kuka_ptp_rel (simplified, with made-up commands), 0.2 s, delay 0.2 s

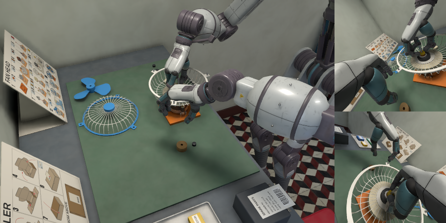R joints 25 31 -23 125 33 -83 11, 557 -127 135, -1 1 -100, 87 49 -1, 6, tips 24 39 133, 27 74 135, 9 56 78. L joints 69 49 -77 113 49 -40 23, 635 42 158, 14 -16 -98, -66 72 -21, 58, tips 21 -18 153, 34 -97 155, 9 -97 155. Torso joints 549. Base. Camera 943 701 844, -28 -68 -68, -92 40 -2

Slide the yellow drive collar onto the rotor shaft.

R: GRIP(5.5)
R: SET_thumb({thumb_x -1.0, thumb_y -7.0, thumb_z 2.0})
R: SET_index({index_x -1.3, index_y 7.8, index_z 2.8})
